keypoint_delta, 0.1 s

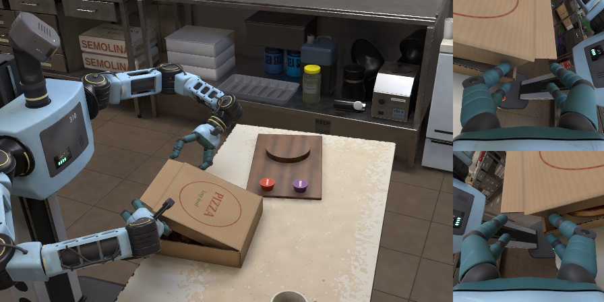R -245 837 1080, -14 46 87, 68 68 -25, 63, tips 19 -40 131, 19 39 131, -19 40 131, -19 -40 131. L -162 836 1341, -61 47 -64, -71 -68 18, 60, tips 19 40 131, 19 -36 131, -19 -40 131, -19 40 131. Base. Camera 961, -3 51 86, 100 5 0

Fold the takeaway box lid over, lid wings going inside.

R491498510526507506509504493t500500500i500499500m500500500r500500500 L486498496512500482517511500t500501499i500499501m500500500r500501500 B500500500
